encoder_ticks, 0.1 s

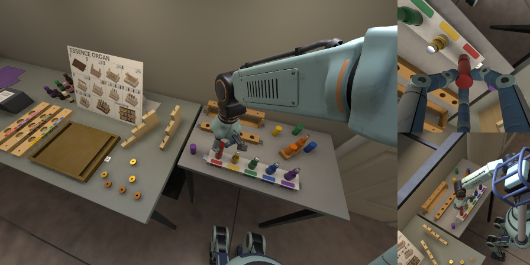R joints -28 5 113 -6 54 -62, 347 188 126, 0 1 -100, -5 100 1, 20, tips 0 -18 146, 16 10 146, -15 9 146. Torso joints 205. Base. Camera 49 222 594, 58 10 -81, 16 -99 0
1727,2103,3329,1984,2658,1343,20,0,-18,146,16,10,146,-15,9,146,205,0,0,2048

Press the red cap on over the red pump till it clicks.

1728,2112,3338,1983,2639,1344,5,0,2,136,-8,-4,130,10,-6,129,205,0,0,2048
